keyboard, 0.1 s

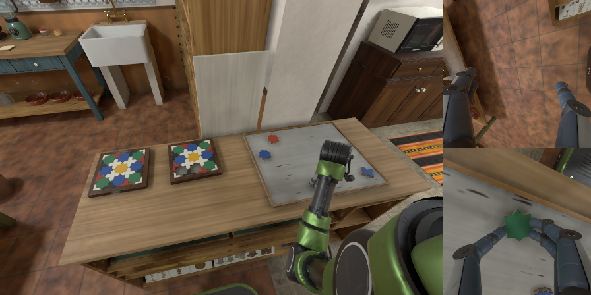R 406 663 424, -2 100 -1, -79 -2 -61, 37, tips 0 -27 145, 12 28 147, -12 27 146. L -509 849 -51, -44 90 4, 89 44 -9, 126, tips 0 75 145, 12 -74 147, -12 -74 146. Base. Head -12 47. Camera 1500, 0 73 68, 100 0 0

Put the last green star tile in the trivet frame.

R> r4 x15 thumb 0 -1 1
